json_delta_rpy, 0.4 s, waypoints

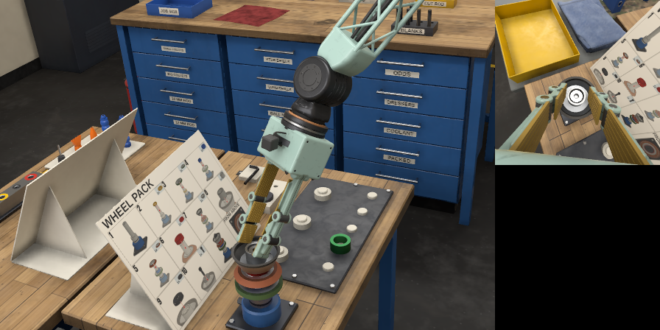R 769 507 201, 27 45 -85, 86 -51 0, 50. Camera 239 1397 977, 44 -74 -50, -88 -46 -9

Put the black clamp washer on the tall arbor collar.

{"arm": {"position": {"x": 25.9, "y": -71.7, "z": 14.4}, "rotation": {"roll": -0.3, "pitch": 0.4, "yaw": -0.2}, "grip": 0.33}}
